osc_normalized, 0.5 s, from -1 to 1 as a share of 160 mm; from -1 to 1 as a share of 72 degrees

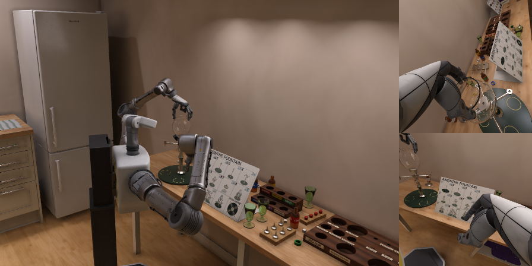R 305 -228 1122, -17 41 -90, 93 37 -1, 22, tips 14 24 134, 16 78 135, 7 47 79, -11 43 71. L 413 379 1205, -1 0 -100, -92 38 1, 76, tips 11 -4 134, 26 -96 135, 7 -98 135, -11 -46 60. Base. Camera -147 -1698 1782, 30 91 -30, 95 -30 3

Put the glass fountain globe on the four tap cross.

[-0.001, 0.002, 0.001, 0.000, 0.000, 0.000, 0.57, 0.000, 0.000, 0.000, 0.000, 0.000, 0.000, 0.000, 0.000, 0.000, 0.000, 0.000, 0.000, 0.004, -0.007, -0.007, 0.000, 0.000, 0.000, -0.19, 0.000, 0.000, 0.000, 0.000, 0.000, 0.000, 0.000, 0.000, 0.000, 0.000, 0.000, 0.000, 0.000, 0.000, 0.000]
